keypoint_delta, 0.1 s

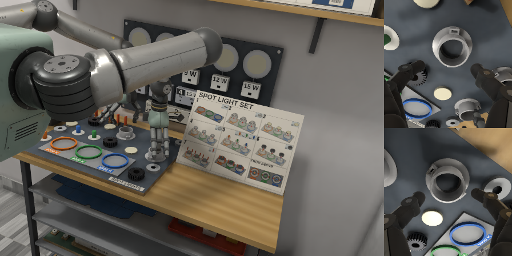R -68 554 1024, 1 100 0, 25 0 -97, 66, tips 0 -43 145, 23 103 129, 0 41 146, -23 103 129. L -217 533 1166, 0 100 -1, 91 0 42, 65, tips 0 42 145, 23 -101 130, 0 -41 146, -23 -101 130. Base. Camera 626, 5 41 91, 99 -13 0

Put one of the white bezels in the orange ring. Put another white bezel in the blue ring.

R499500500500500504502500496t500500500i500500500m500500500r500500500 L506518501505500503497500500t500501500i500498498m500500500r500498498 B500500500
